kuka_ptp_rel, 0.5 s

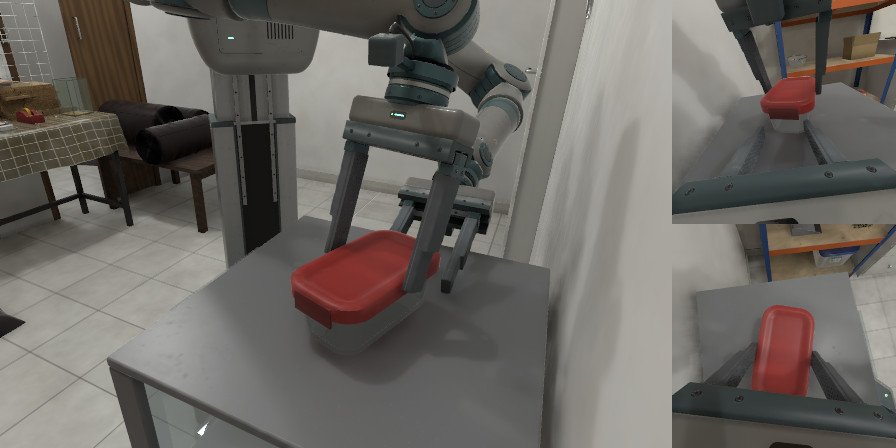R joints 86 -7 -97 39 -107 89 -69, 789 -5 69, 16 -30 -94, -89 -46 -1, 97. L joints 49 39 -74 91 28 -9 31, 752 70 20, 66 -69 -29, -72 -70 0, 72. Torso joints 760. Camera 1148 -172 298, -85 30 -43, 32 95 1

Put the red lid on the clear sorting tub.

R: PTP_REL {A1 -0.28, A2 -0.25, A3 -0.01, A4 -0.87, A5 0.02, A6 -0.26, A7 -0.21}
R: GRIP(91.0)
L: PTP_REL {A1 0.12, A2 -0.03, A3 -0.16, A4 -0.18, A5 0.10, A6 0.13, A7 0.02}
